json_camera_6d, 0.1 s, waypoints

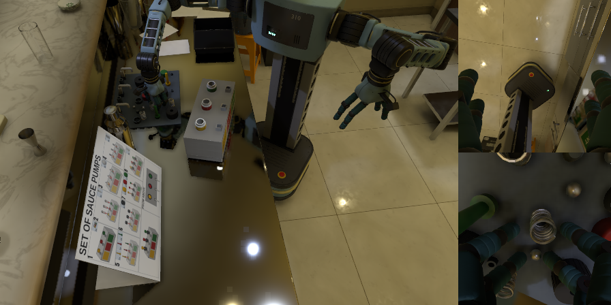R -312 -215 1382, 1 60 80, -68 -58 44, 40, tips 19 -23 131, 19 34 131, -19 17 131, -19 -17 131. L 382 -106 910, 0 60 80, -96 22 -16, 112, tips 19 66 131, 19 -66 131, -19 -66 131, -19 66 131. Base. Camera 1000, 0 -60 -80
{"right": {"position": [-0.312, -0.215, 1.382], "rotation": [-0.730, 0.550, -0.405, -0.683, -0.582, 0.441], "gripper": 0.040, "thumb": [0.019, -0.023, 0.131], "index": [0.019, 0.034, 0.131], "middle": [-0.019, 0.017, 0.131], "ring": [-0.019, -0.017, 0.131]}, "left": {"position": [0.382, -0.106, 0.910], "rotation": [0.268, 0.770, -0.579, -0.963, 0.217, -0.158], "gripper": 0.112, "thumb": [0.019, 0.066, 0.131], "index": [0.019, -0.066, 0.131], "middle": [-0.019, -0.066, 0.131], "ring": [-0.019, 0.066, 0.131]}, "base": [0.000, 0.000, 0.000]}

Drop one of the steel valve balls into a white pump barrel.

{"right": {"position": [-0.313, -0.212, 1.388], "rotation": [-0.730, 0.548, -0.409, -0.683, -0.581, 0.442], "gripper": 0.040, "thumb": [0.019, -0.022, 0.131], "index": [0.019, 0.033, 0.131], "middle": [-0.019, 0.017, 0.131], "ring": [-0.019, -0.017, 0.131]}, "left": {"position": [0.382, -0.105, 0.910], "rotation": [0.268, 0.770, -0.579, -0.963, 0.217, -0.159], "gripper": 0.112, "thumb": [0.019, 0.066, 0.131], "index": [0.019, -0.066, 0.131], "middle": [-0.019, -0.066, 0.131], "ring": [-0.019, 0.066, 0.131]}, "base": [0.000, 0.000, 0.000]}
